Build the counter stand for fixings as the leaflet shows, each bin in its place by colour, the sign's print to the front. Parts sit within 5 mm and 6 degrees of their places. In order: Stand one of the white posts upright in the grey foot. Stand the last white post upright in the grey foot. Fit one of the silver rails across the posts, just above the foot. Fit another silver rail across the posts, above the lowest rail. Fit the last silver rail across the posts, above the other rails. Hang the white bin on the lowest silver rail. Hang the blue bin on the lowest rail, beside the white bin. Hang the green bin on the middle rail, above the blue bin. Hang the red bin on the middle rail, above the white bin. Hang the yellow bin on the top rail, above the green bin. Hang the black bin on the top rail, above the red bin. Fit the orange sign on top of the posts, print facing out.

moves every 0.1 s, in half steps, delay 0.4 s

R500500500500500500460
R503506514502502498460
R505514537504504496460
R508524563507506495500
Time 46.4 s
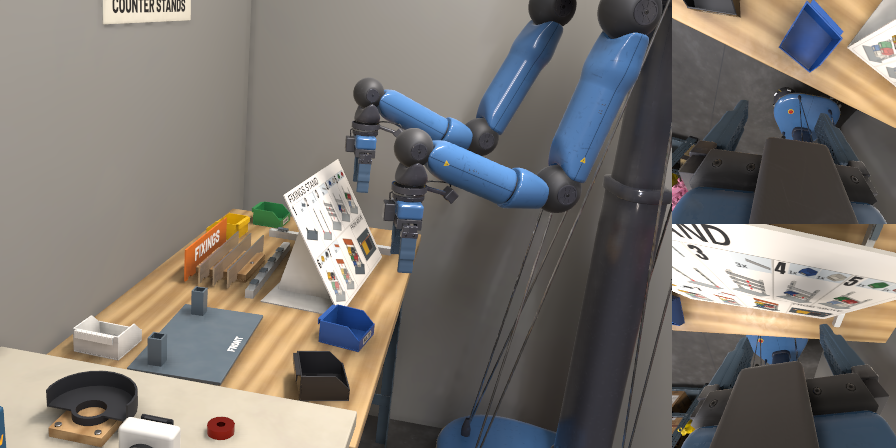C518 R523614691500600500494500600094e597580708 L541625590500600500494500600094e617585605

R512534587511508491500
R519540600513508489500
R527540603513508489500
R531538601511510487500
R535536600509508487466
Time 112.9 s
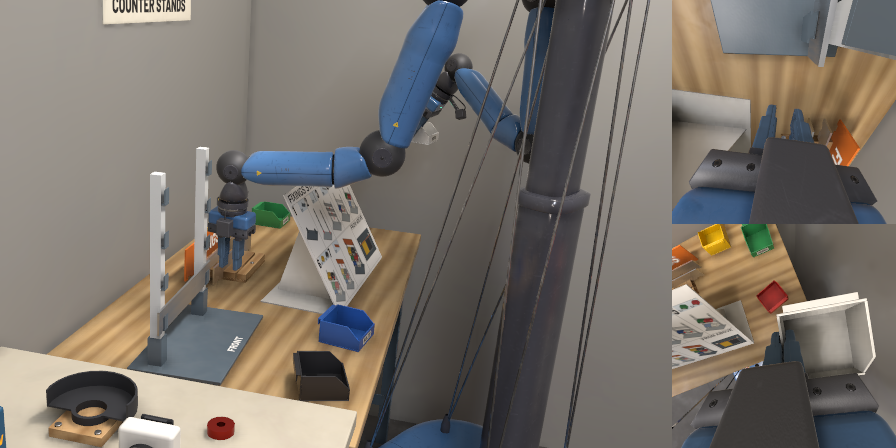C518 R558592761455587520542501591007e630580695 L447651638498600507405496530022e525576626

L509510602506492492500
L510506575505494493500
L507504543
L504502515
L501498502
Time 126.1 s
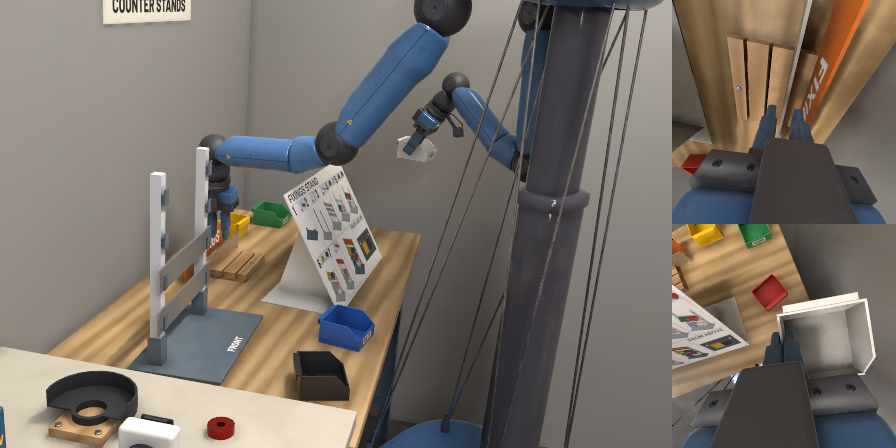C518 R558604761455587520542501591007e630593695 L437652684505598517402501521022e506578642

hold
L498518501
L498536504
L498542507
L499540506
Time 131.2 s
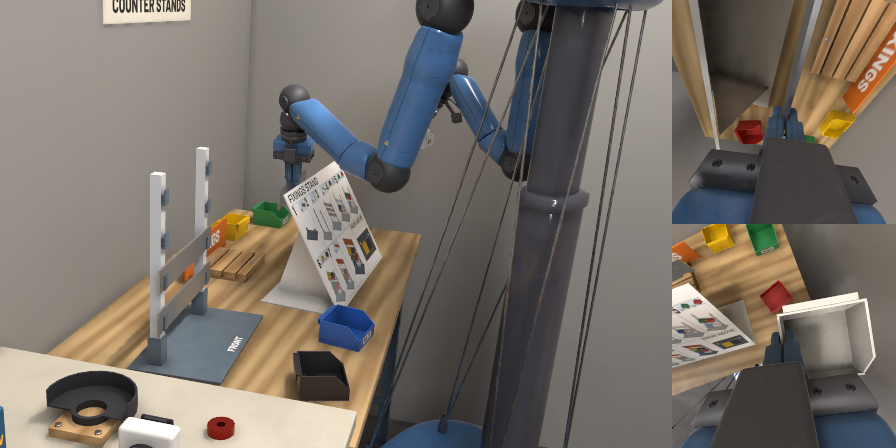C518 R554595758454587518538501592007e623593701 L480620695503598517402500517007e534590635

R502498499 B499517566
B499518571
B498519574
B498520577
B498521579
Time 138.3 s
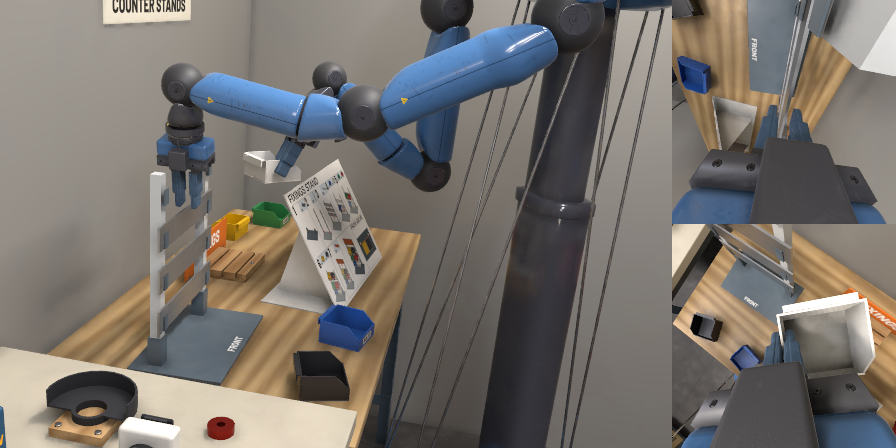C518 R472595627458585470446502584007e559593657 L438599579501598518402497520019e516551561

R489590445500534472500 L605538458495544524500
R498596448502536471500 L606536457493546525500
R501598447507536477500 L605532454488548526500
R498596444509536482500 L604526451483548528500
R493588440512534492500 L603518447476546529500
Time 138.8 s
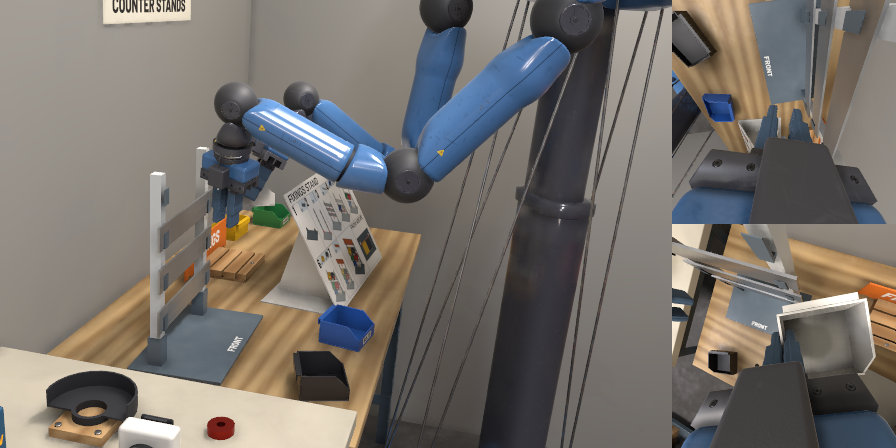C518 R460610611462590477473513595007e548592653 L461607570489598519416481551019e542578557

R483580436514532503500 L604514445470544527500
R471566429513526516500 L607516448469540527500
R462550426514518526500 L607518455467536524500
R464528437509508527500 L607518461469532520500
R471510453504502523500 L604518468470528517500
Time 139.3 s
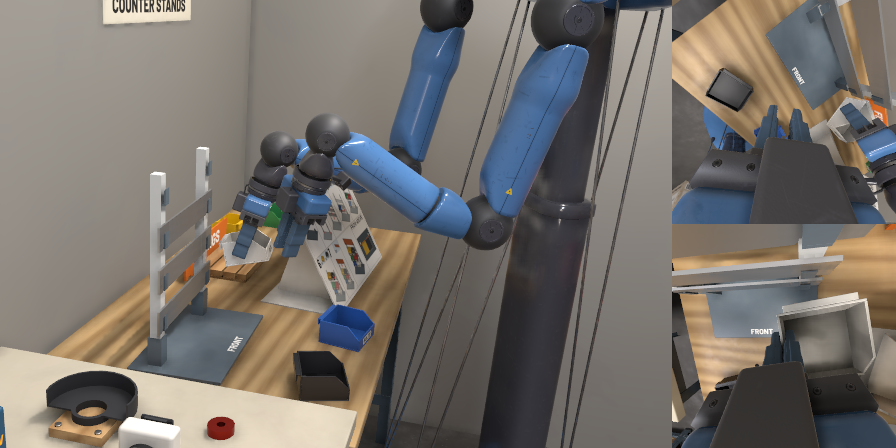C518 R458636595469595497508506600007e540590644 L490613556469595509453476585019e580592554

R484502475501500513500 L583516478475520514500
L559512486481512510500
R498498499 L531508492490506505500
hold
hold
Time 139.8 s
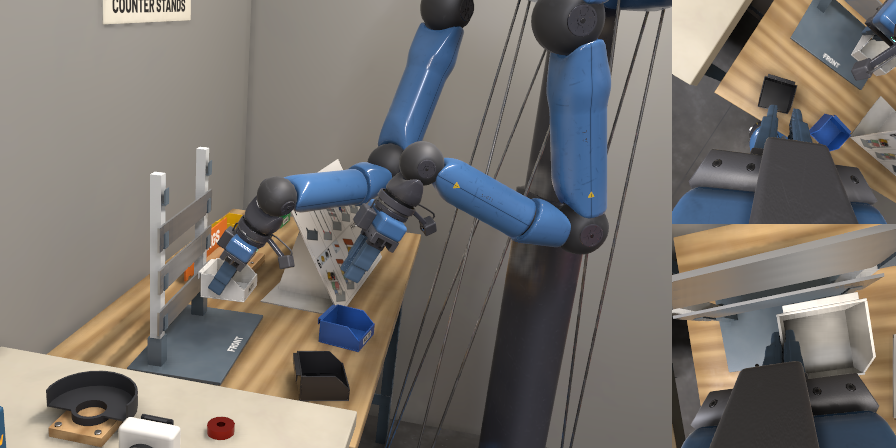C518 R450644580451587508517501599007e535586633 L516618546453588496481494598019e615590558

R500500500
hold
L502498501
R501498503
R501498503502500501500
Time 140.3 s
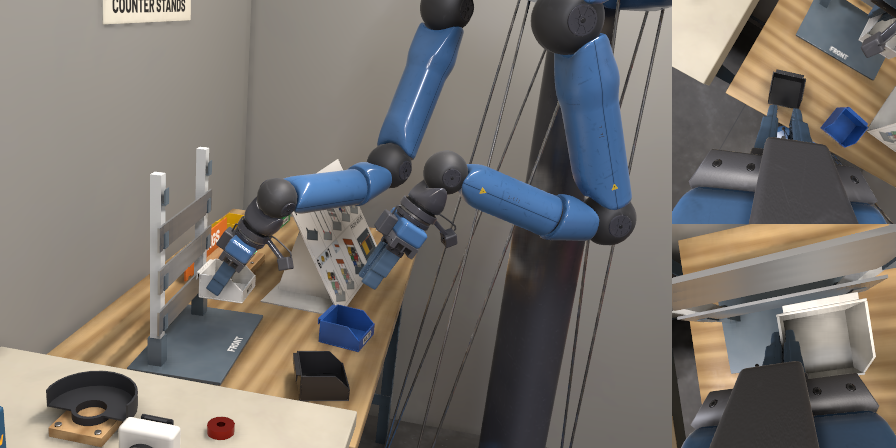C518 R449644580451587507516501599007e534586633 L521619544450586493485500599019e628586560

L500500500
hold
hold
R489502502501500498500
R477502504
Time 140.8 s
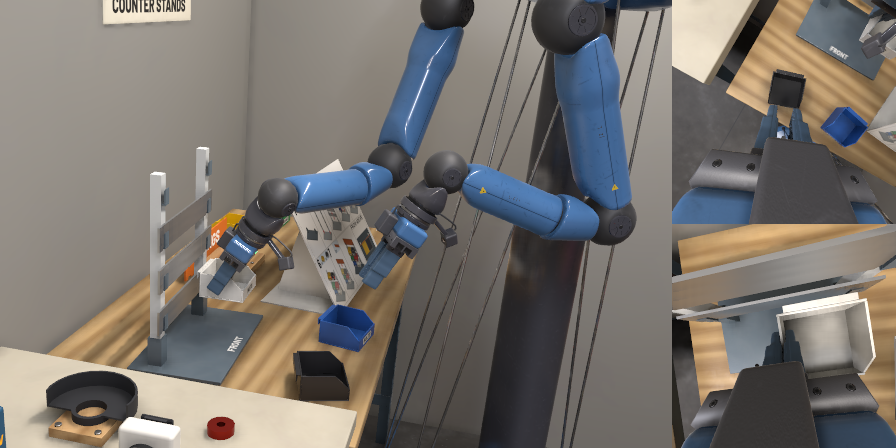C518 R450643580450586508516500599007e534586633 L521619545450586493485500599019e628586560

R471502502
R473504503
R485510501
R497518501
R500518500
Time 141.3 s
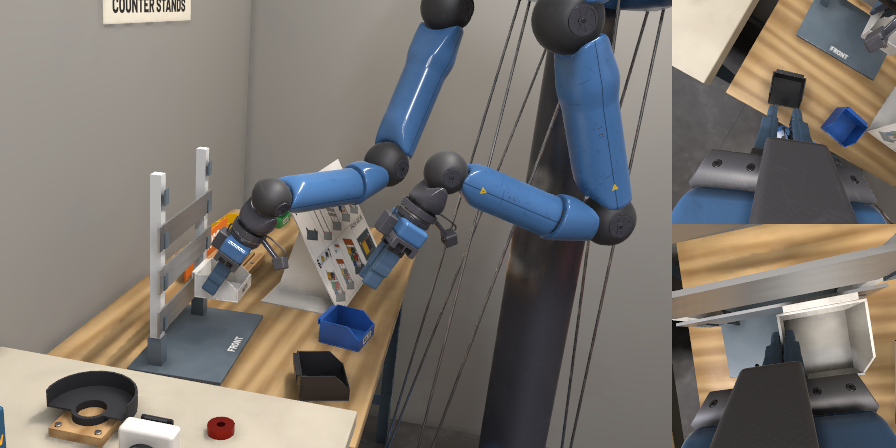C518 R445644581451587508516500599007e531585631 L521619545450586493485500599019e628586560

R500516500
R500512500
hold
hold
R500500500
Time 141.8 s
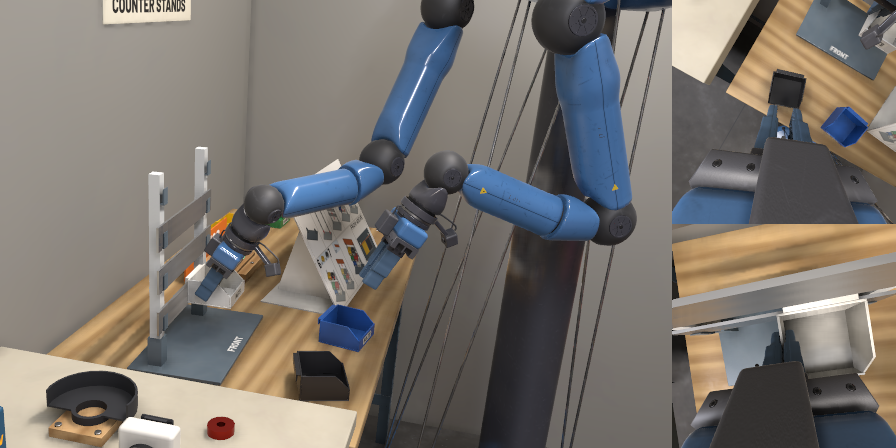C518 R444648581451587508516500599007e530584630 L521619544450586493485500599019e628586560

hold
hold
hold
hold
hold
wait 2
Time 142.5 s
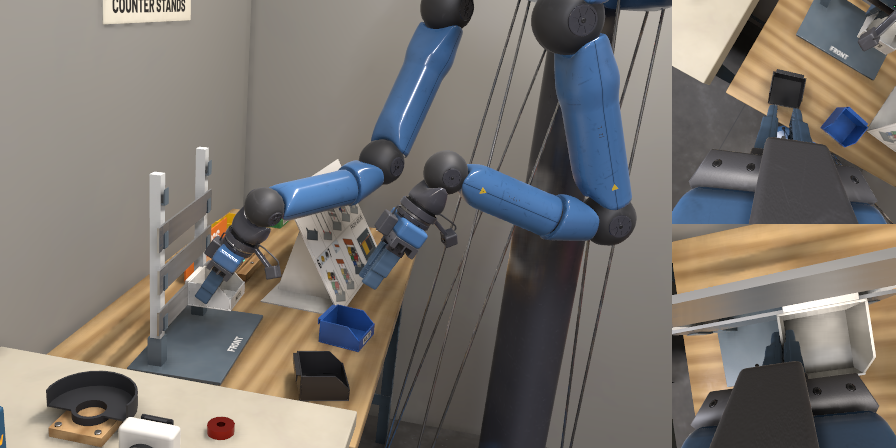C518 R444649581451587508516500599007e530584630 L521619544450586493485500599019e628586560

R500500500500500500514 L496518522500508500512
R502496501 L491540548500518500500
R509474499 L487560570500526500500
R517450500 L485572586500532500500
R522434510498502499500 L484576594500534500500
R522428526496506500500 L486578595500536500500
R522432560489514500500 L486578595500536500500
R519440592481520499500 L485574591500534500500
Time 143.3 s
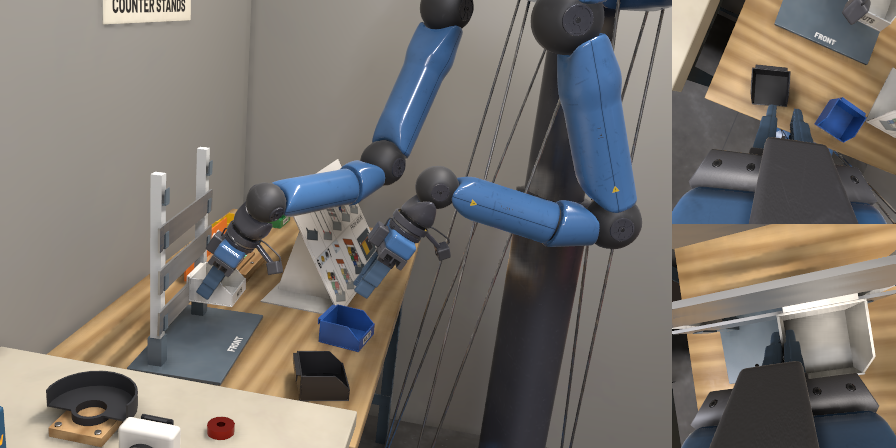C518 R445645581451587508516500599015e531584631 L519629556450587500500500600029e628586556

R514450610477524498500 L487558574502526501500
R511460618475528499500 L491540552503518499500
R502476620472532500500 L496520526500510500500
R485490618470532500500 L499504508500504500500
R459500609472532500500
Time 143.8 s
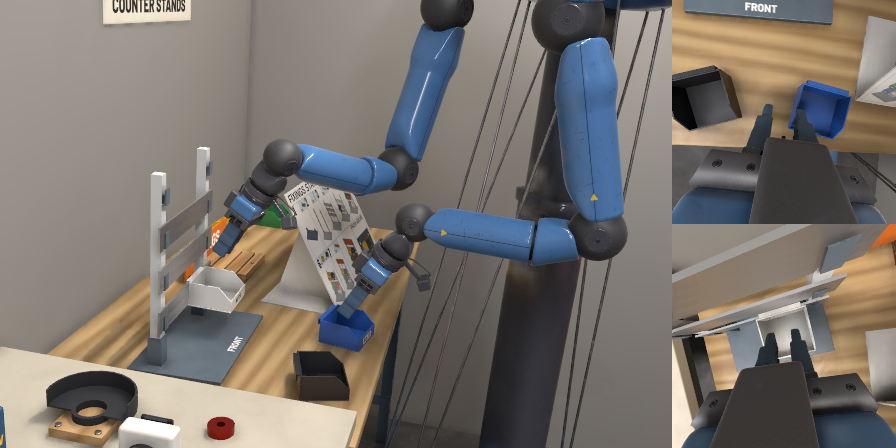C518 R451625599452588503530513595021e542591644 L514652583453587516534501594031e617590547

R438508592474530501500
R437510566480522501500
R450508543489514500500
R473502520496506500500 L500500500
R494500504
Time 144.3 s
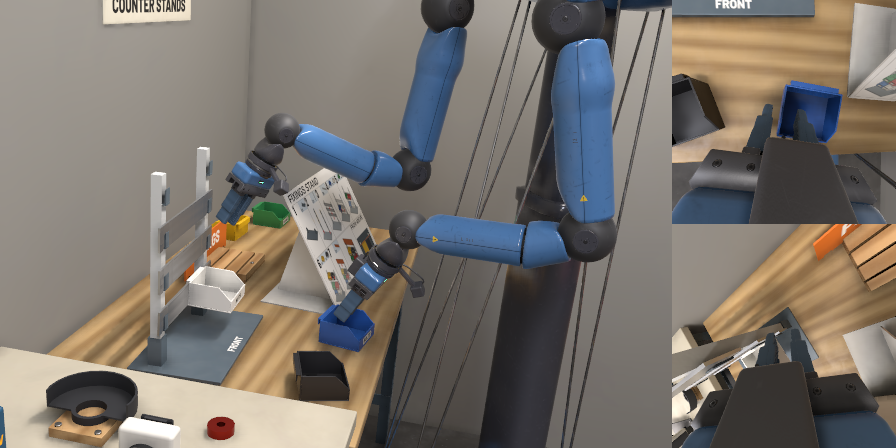C518 R444623629452587493555537575021e546592654 L514654587454587519538500593031e615590547

R502498501
hold
R500500500
hold
R499502497
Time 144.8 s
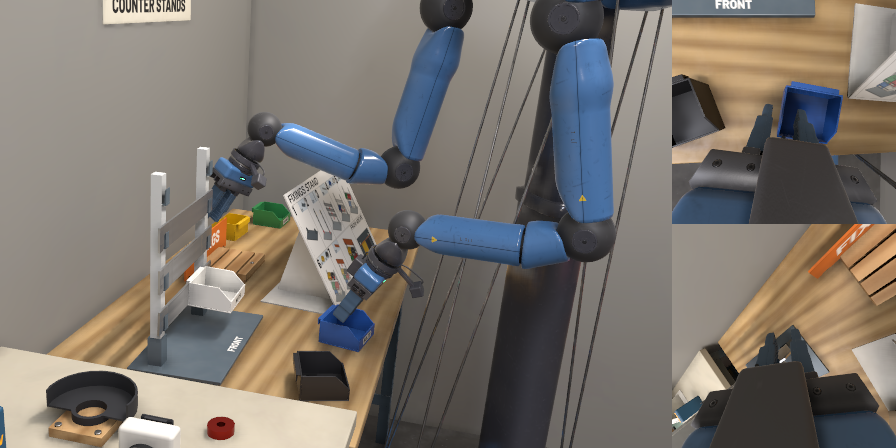C518 R437624635451587491559541569021e542592654 L514654587454587519538500593031e614590547

R499502497
hold
hold
L495518502
L488536504
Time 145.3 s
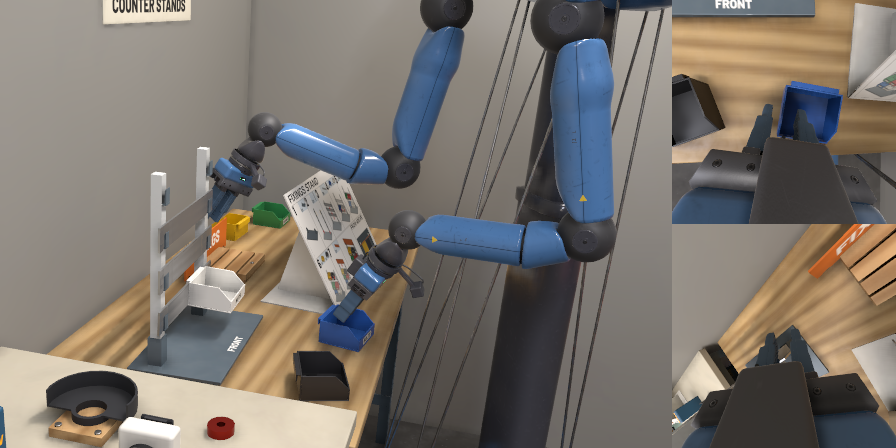C518 R437624635451587491559541569021e542592654 L514654587454587519538500593031e615590547

R498500499 L485544505502500501500
L487546506502500501490
L490540505
L492532504
L496518500
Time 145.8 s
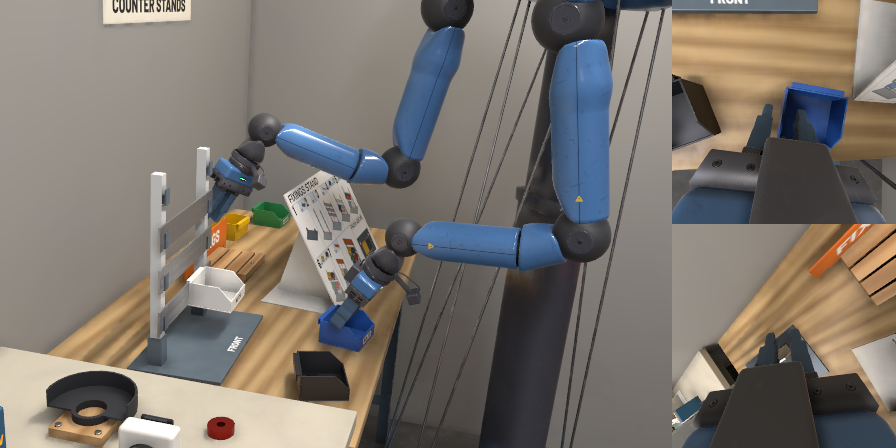C518 R437624635451587491559541569021e542591654 L512661587454587519538500593031e611591548

hold
hold
L502500501500500500478
hold
hold
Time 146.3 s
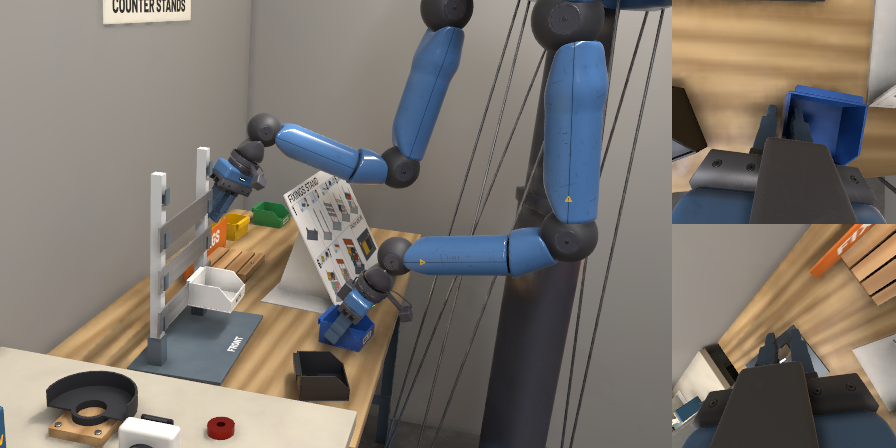C518 R437624635451587491559541569021e542591654 L510668588453586519538500593021e608592550

hold
L500496500
L500482500
L500464500
L500450500
L500444500
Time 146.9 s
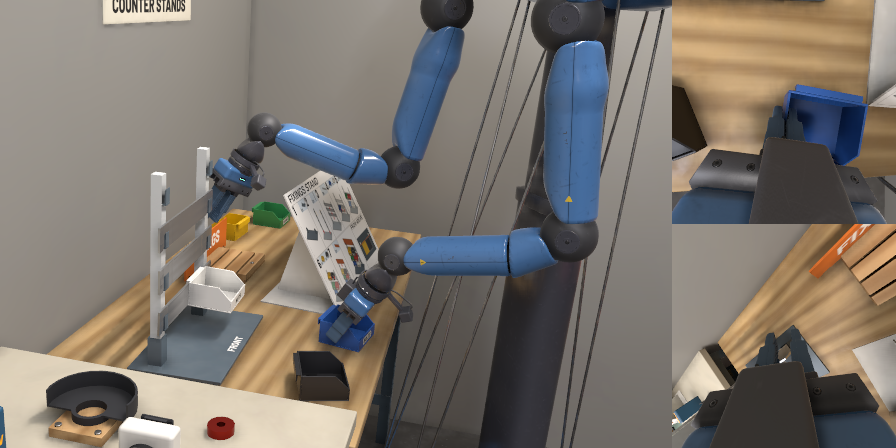C518 R437624635451587491559541569021e542591654 L510668588453586519538500593007e608592549

L500450500
L500464500
L500482500
hold
hold
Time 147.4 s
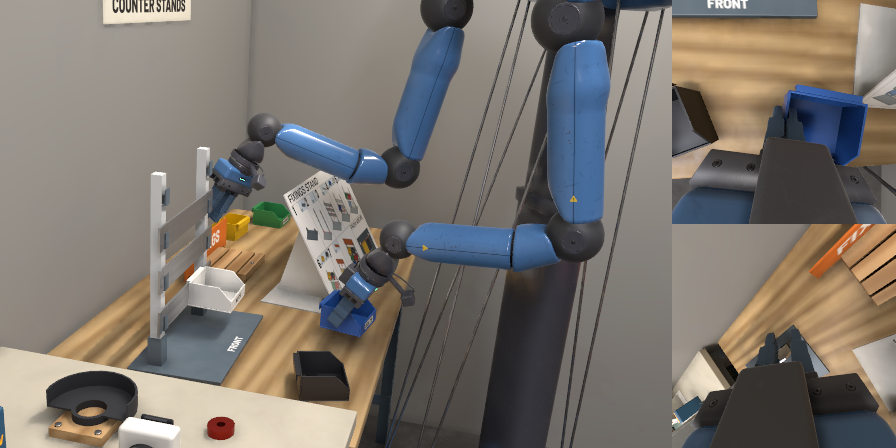C518 R437624635451587491559541569021e542591654 L510658588453586519538500593006e611591549

L484488485501494498500
L466476466501488496500
L448468446501486496500
L434464430501486496500
L430468420500488496500
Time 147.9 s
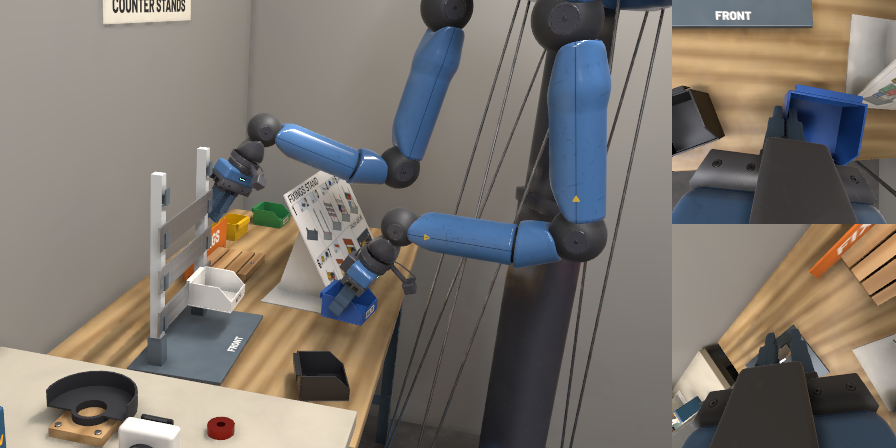C518 R437624635451587491559541569021e542591654 L510653588453586519538500593006e611591548

L428472418500492496500
L428476418499496497500
L425478421498496499500
L417478426497494501500
L411480435497492503500
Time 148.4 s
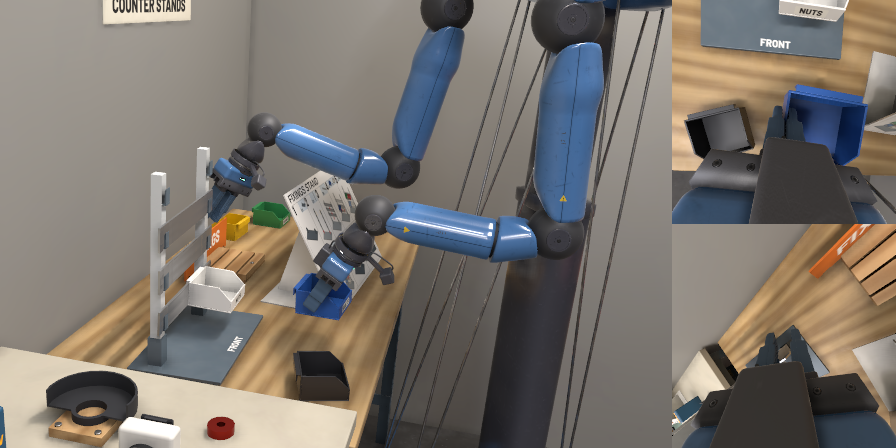C518 R437624635451587491559541569021e542591654 L495645572455588515527497596006e601593554

L403486451498490506500
L395494471500490506500
L399508502498492506500
L410522530499496504500
L435524537
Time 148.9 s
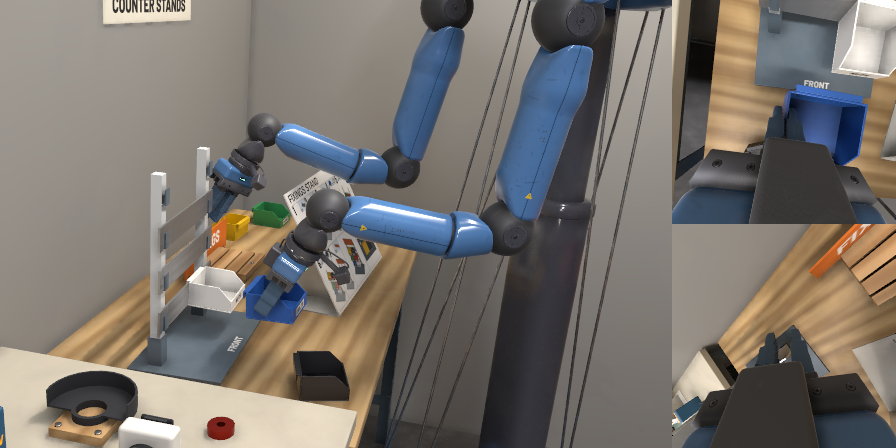C518 R437624635451587491559541569021e542591654 L473639551454588512522498598006e579592554

L460518532
L483510522
hold
hold
hold
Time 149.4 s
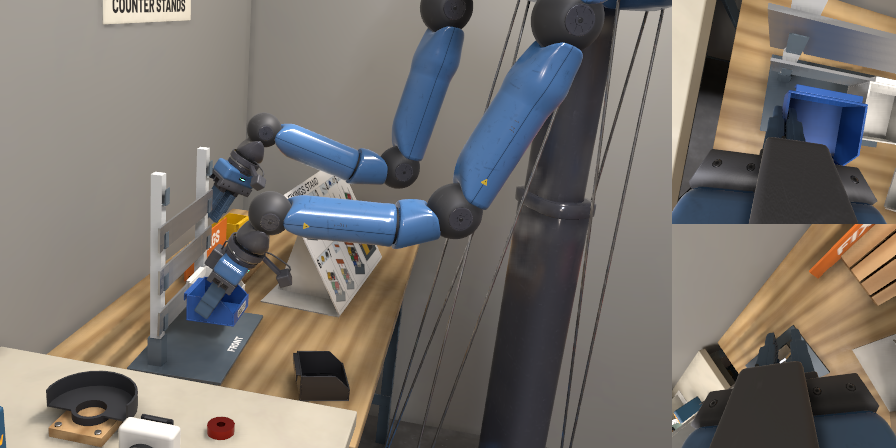C518 R436624635451587491559541569021e542591654 L446643552451587508516500599006e554584553

L488502504
L476502508502498501500
L473502509
L478502509
L488508504
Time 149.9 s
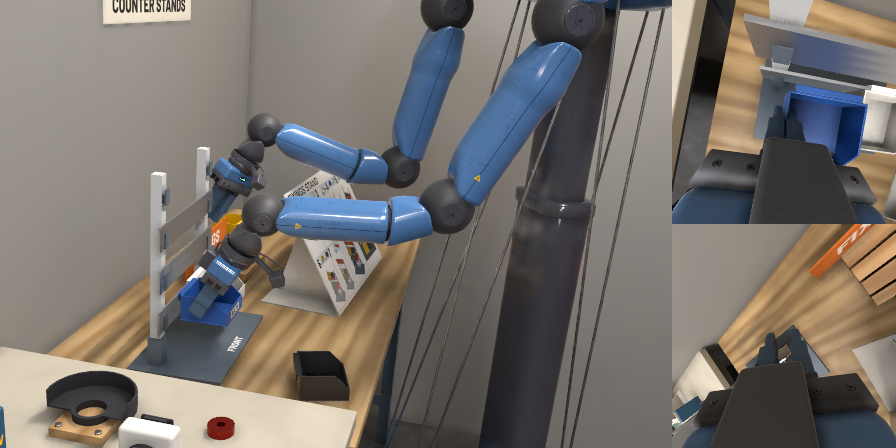C518 R437624635451587491559541570021e542591654 L445644554451587508516500599006e553584553

L498516499
L501518498
L500516500
L500510500
L502504501
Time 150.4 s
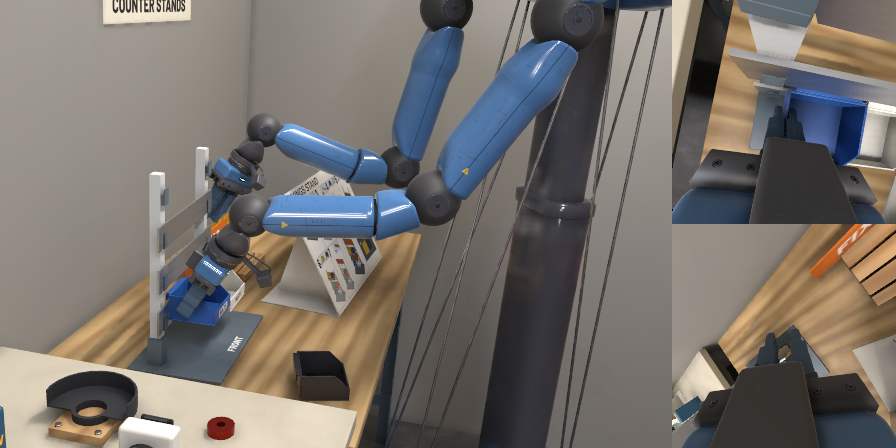C518 R436624635451587491559541569021e542591654 L439645556450586509516499599007e547581554

L502504501
hold
R500500504500500500511 L500504500501500498514
R498502527503500499500
R496504556506498496500 L502500501499500497500
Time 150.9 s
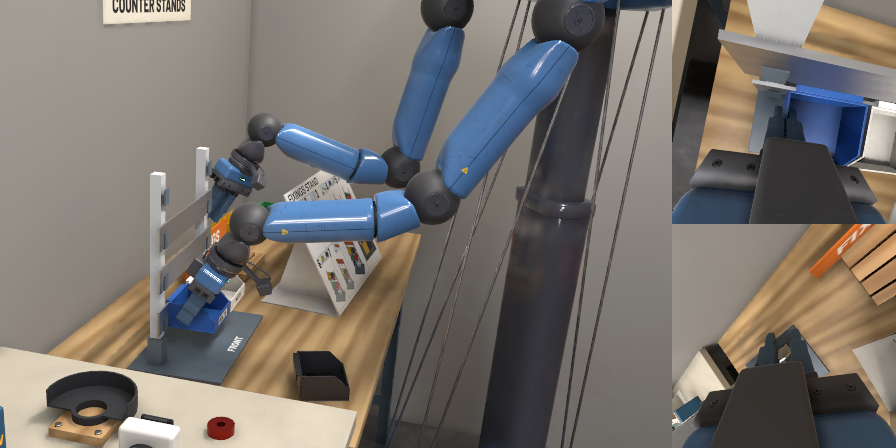C518 R437624635451587491559541569021e542591654 L439648556450586509516499599007e547581554

R499506587509498493500 L509482499
R503506610512496490500 L516458497
R509504619512494490500 L526442495
R515502619512494492500 L540440491
R523502620512494492500 L566454484496496500500
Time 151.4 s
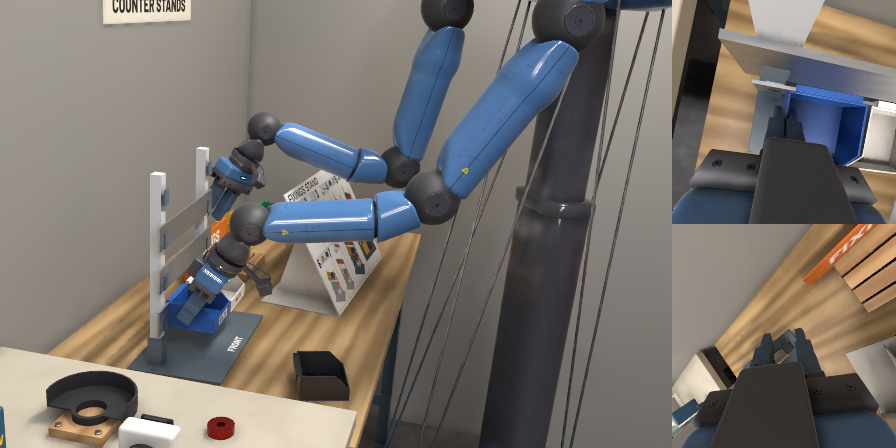C518 R436625643453588493559537571032e541591656 L440648556450586509516499599010e548581554

R528502619510494491500 L588470477494494500500
R531502616508492490500 L602478474494494500500
R534500615507492492500 L607480472494494500500
R539500613508490495500 L609480471492494499500
R541498612508490495500 L607480472492494499500
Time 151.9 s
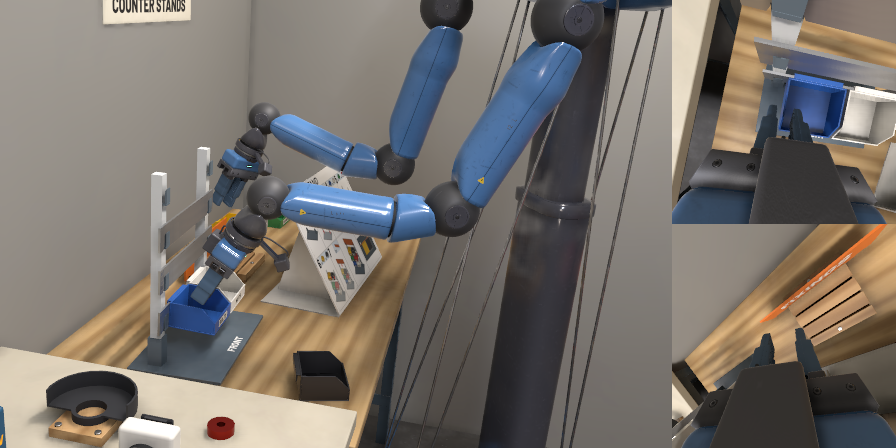C518 R439626673460592500558525577032e540591661 L449635554450586507515500599021e559586554

R544498611508490496500 L605480471494492500500
R546496611507490498500 L600482473494492500500
R546494611508490501500 L581486479494496500500
R546494611509490504500 L554490486496498499500
R546494609511490506500 L526496493498498499500
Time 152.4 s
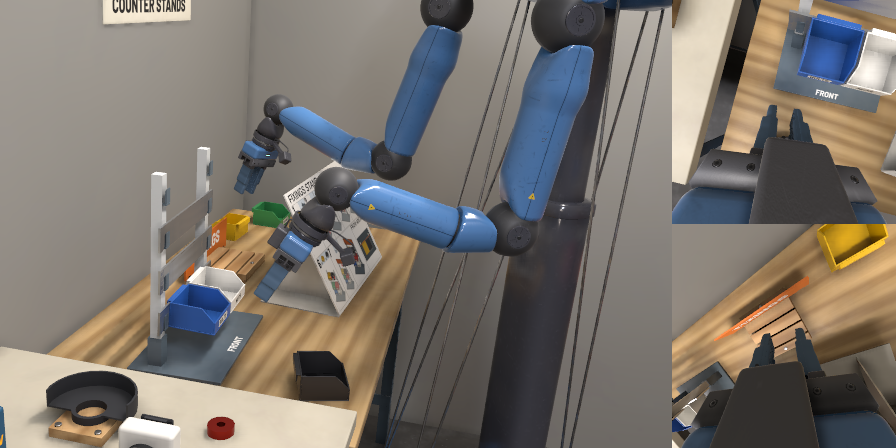C518 R451626708467594503551516584032e538590670 L481628545450587498508508599021e591593555

R542490610511490511500
R536484610513492516500
R534482603513496518500 L500500500
R544506581507500515500
R557536560500504511500
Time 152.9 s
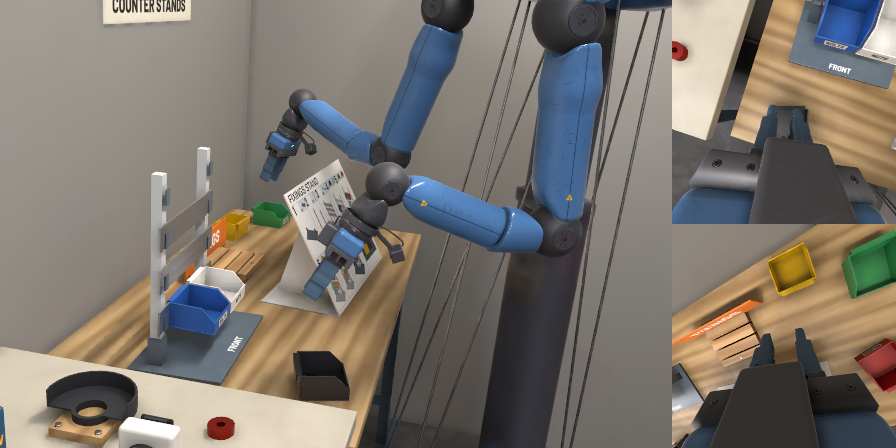C518 R464625739462592506542511590032e539588680 L497625541450586493505511599021e603593557

R569558545496506509500
R576570537496506511500
R578576531496508509500
R577572529499510508500
R561556521501508509500
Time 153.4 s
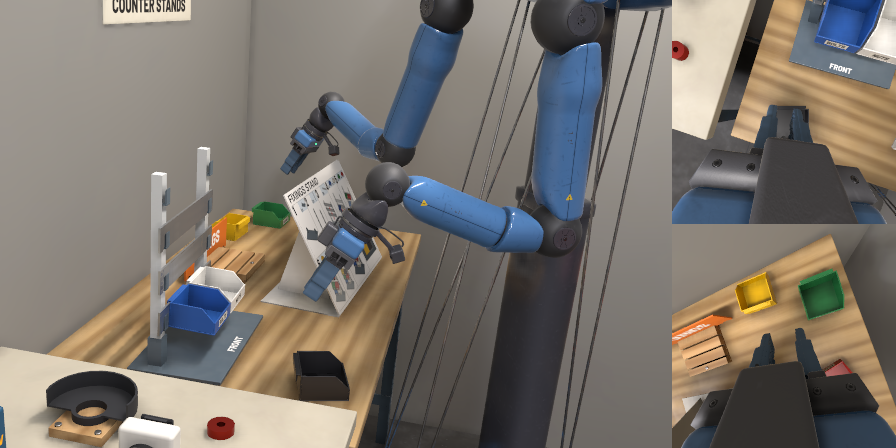C518 R476628762450586511539511591032e544587686 L497625541450586493505511599021e603593557

R542538514502506505500
R523518507
R507504503500502500500
hold
hold
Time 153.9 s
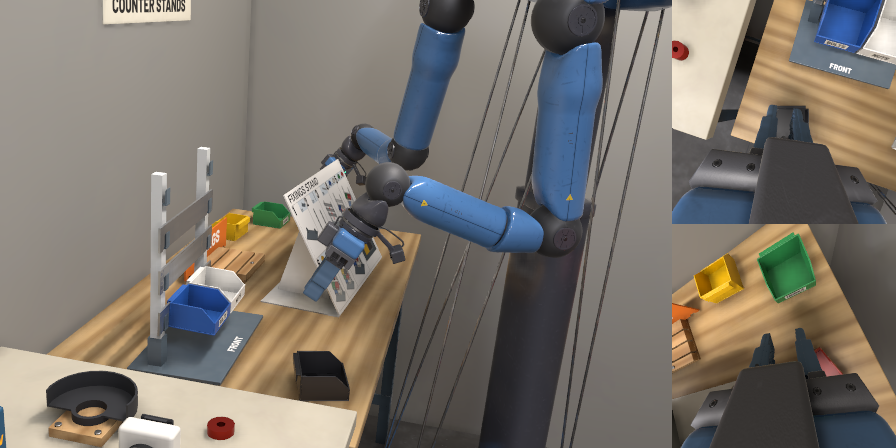C518 R495645770443581512544517588032e550588686 L497625541450586493505511599021e603593557

hold
hold
R500498500
hold
R500498500
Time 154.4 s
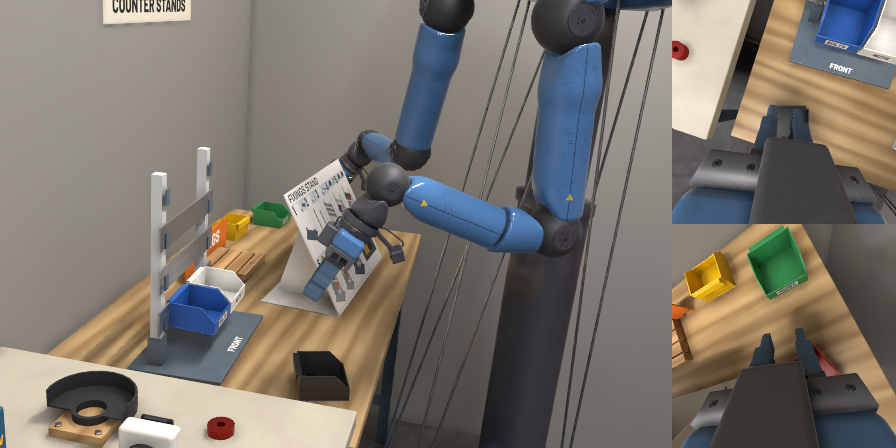C518 R497647771443581514545517588032e551588686 L497625541450586493505511599021e603593557

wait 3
B497497503
B493491508
B488485514
B484480520
B480475524
B477471527
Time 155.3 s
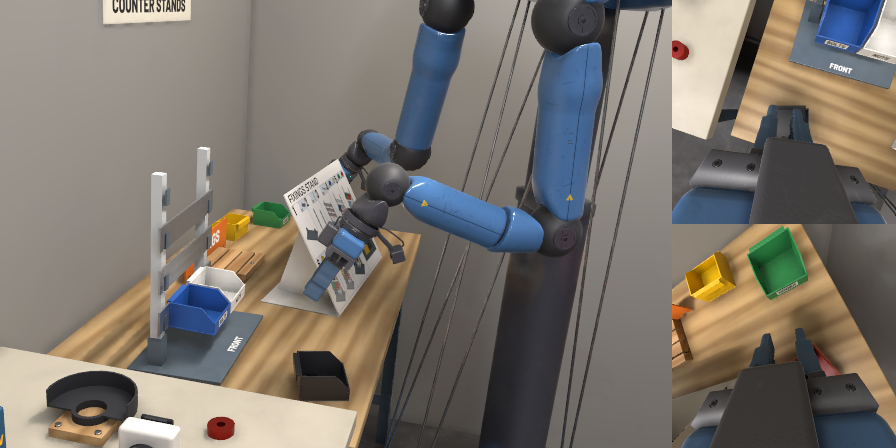C518 R497647771443581514545517588032e551588688 L498625541450586493504511599021e605593559

B475468530
B474467532
B474467532
B475468531
B476470529
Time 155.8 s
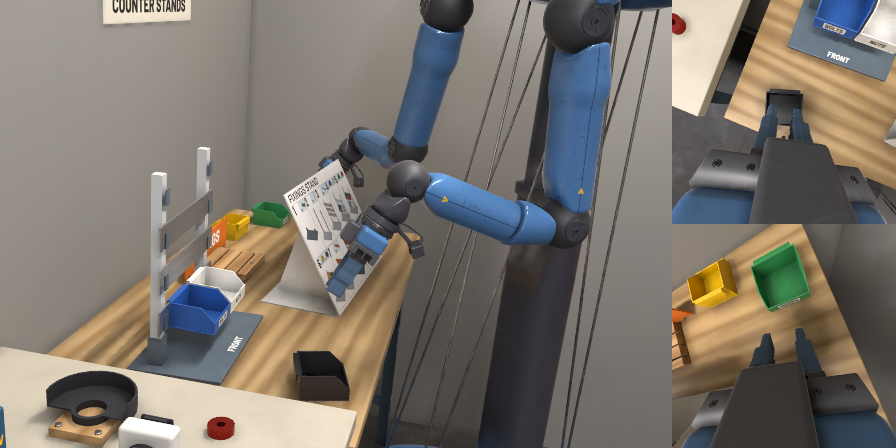C518 R489647778442581508537517591032e550588701 L510625549451586488495511599021e616593577

B478473526
B481477523
B486481519
B490487513
B494493507
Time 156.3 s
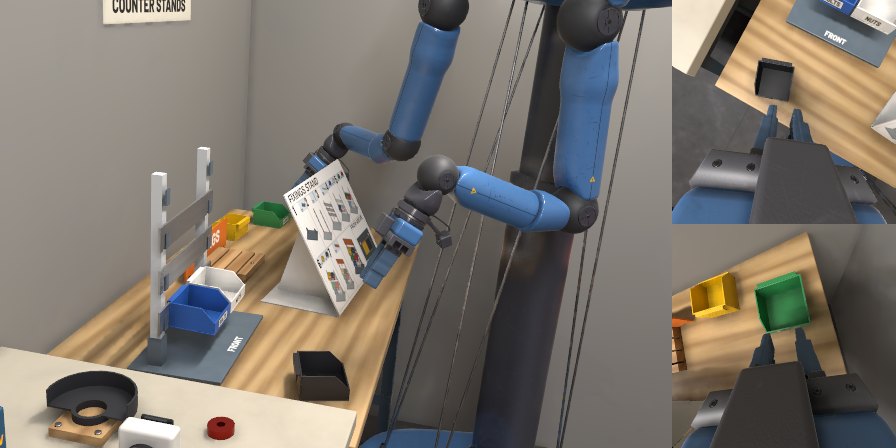C518 R477647786441581501526517595032e547588716 L525625562453586482484511598021e627593601

hold
hold
hold
hold
hold
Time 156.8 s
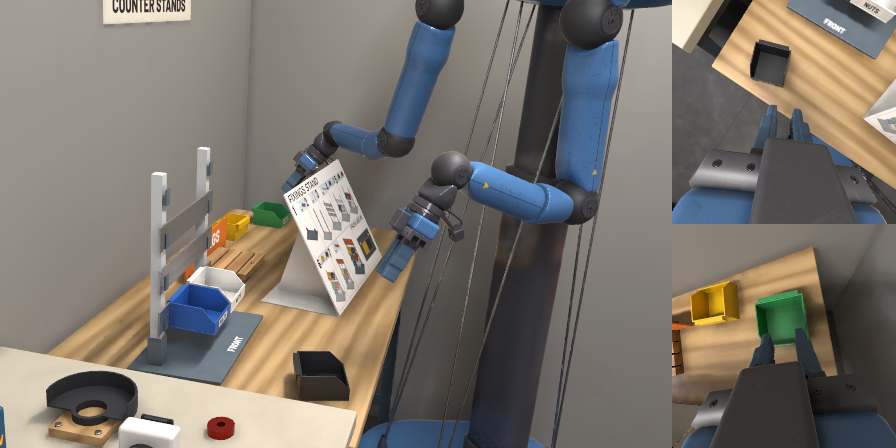C518 R471648789441581498521517596032e545588721 L531625567454586480478511597021e630593610

hold
R488516521510502503500
R476530540523506506500
R474532543524506508500
R477528538523506506500
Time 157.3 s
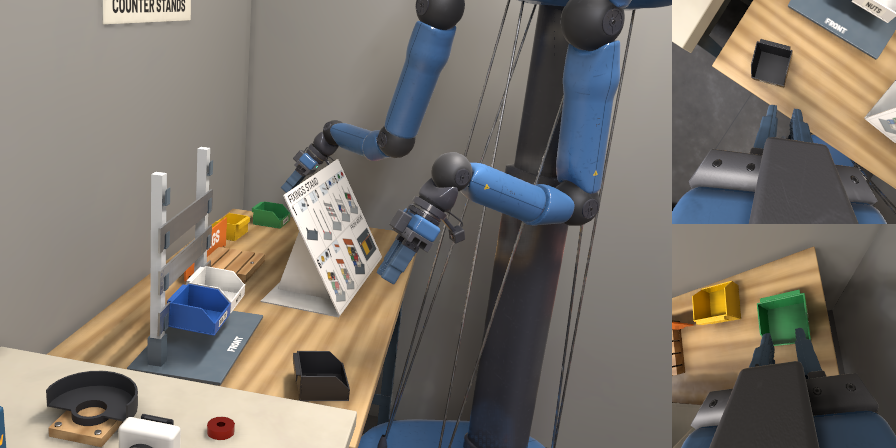C518 R471647788441581498521517596032e545588721 L531625567454586480478511597021e630593610

R488518523515504503500
R497506508
hold
hold
hold
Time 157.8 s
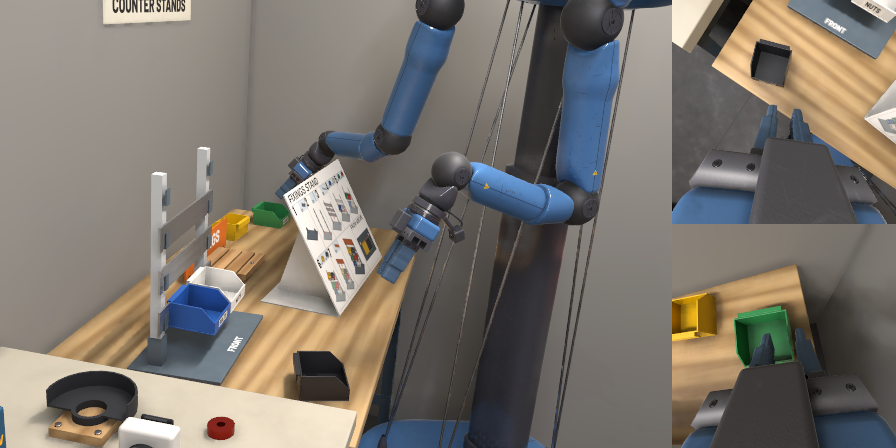C518 R466654798438577515524501597032e543587724 L531625567454586480478511597021e630593610

hold
hold
hold
R501500498
hold
hold
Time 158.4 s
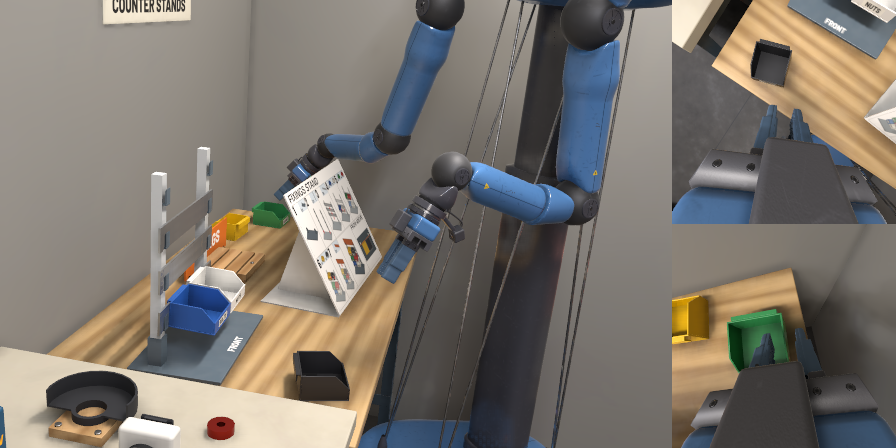C518 R466655798438577516525500597032e543587724 L531625567454586480478511597021e630593610

hold
R492522501
R483542503
R480546503
R484542505500502500490
R488536503
R492526501
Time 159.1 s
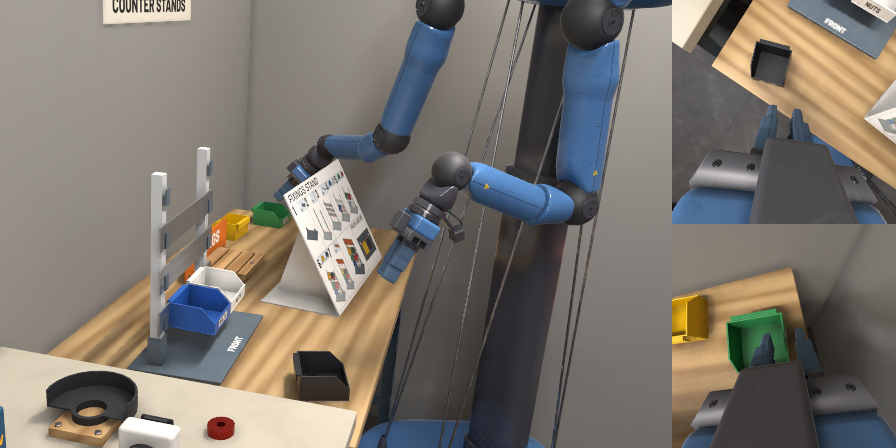C518 R465657798438577516524500597032e542586725 L531625567454586480478511597021e630593610

R496512499
hold
R500500500
R502500501500500500478
hold
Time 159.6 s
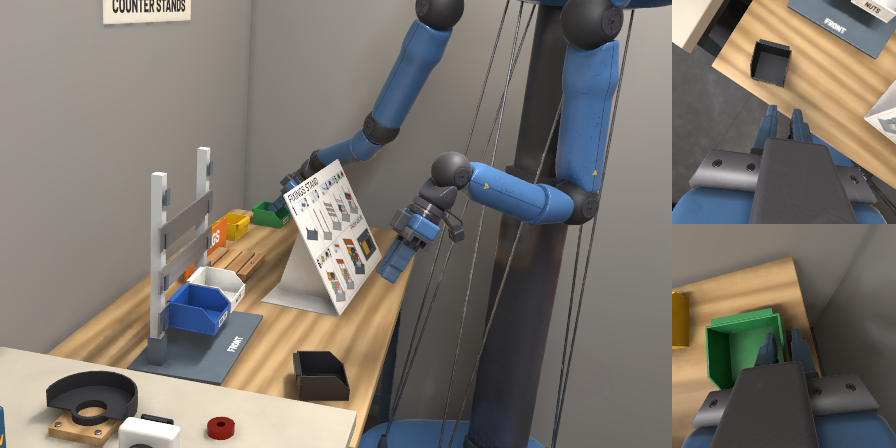C518 R461668799438576516525500597022e535581733 L531625567454586480478511597021e630593610

hold
hold
R500496500
R500486500
R500470500
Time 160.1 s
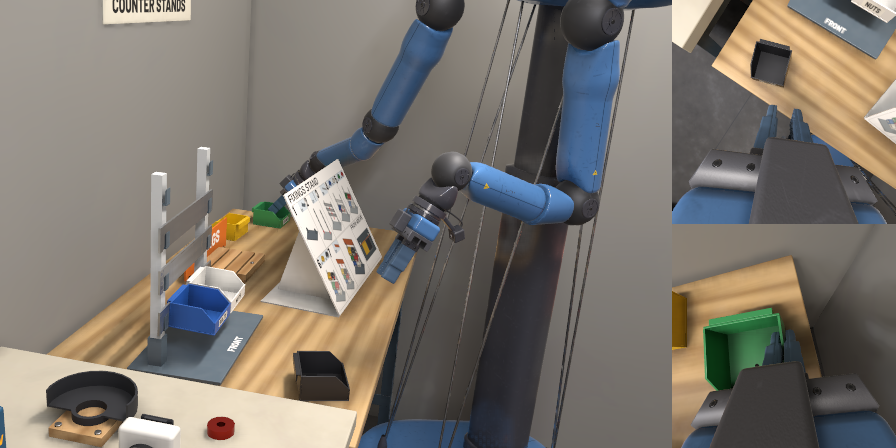C518 R461668799438576516525500597007e535581733 L531625567454586480478511597021e630593610

R501454498
R500442500
R500446500
R500460500
R500478500
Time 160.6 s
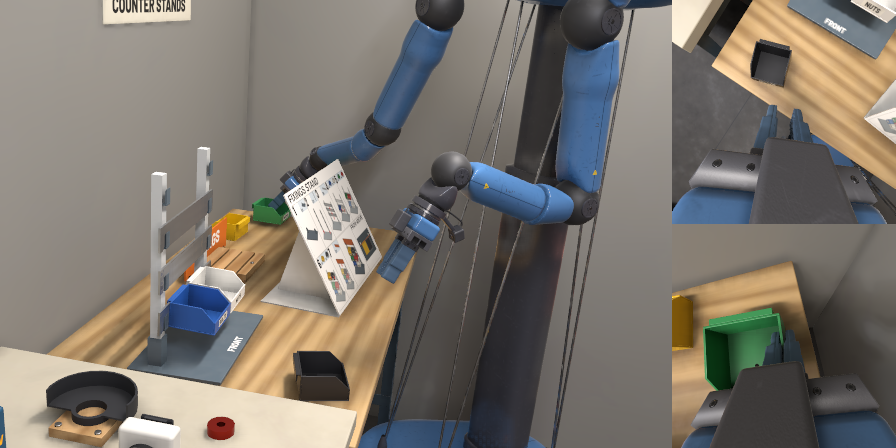C518 R461664799438577516525500597007e537583731 L531625567454586480478511597021e630593610

hold
hold
hold
hold
R496482478
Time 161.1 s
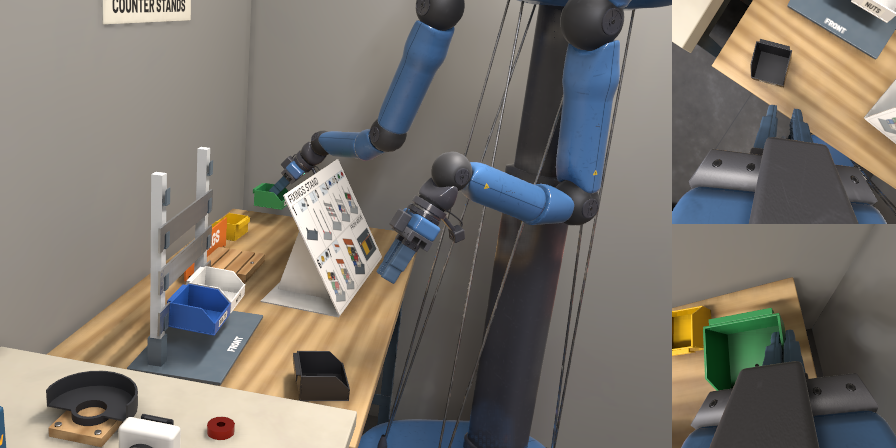C518 R461653799438577516525500597007e540586726 L531625567454586480478511597021e630593610

R494462454500498500500
R493444431
R491432414499498502500
R490430404499498502500
R490430401
R490430401499496502500
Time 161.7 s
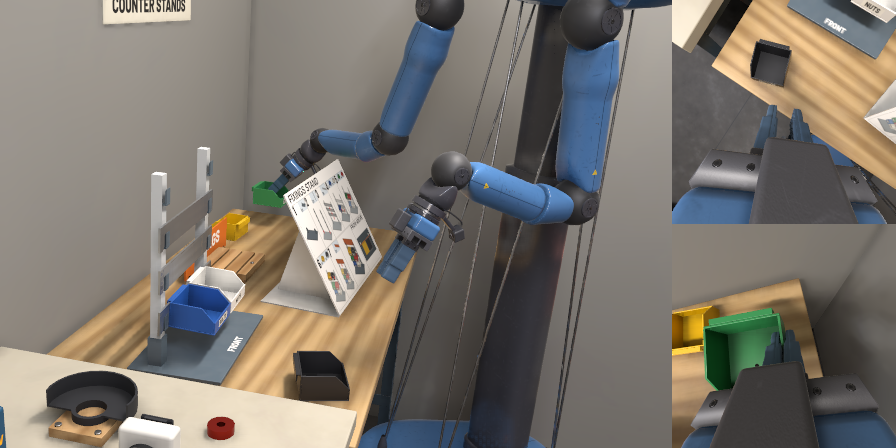C518 R460649794438577516525500597007e542588721 L531625567454586480478511597021e630593610

R491432400
R494436399
R493436396498498499500
R495438395497496500500
R497442394
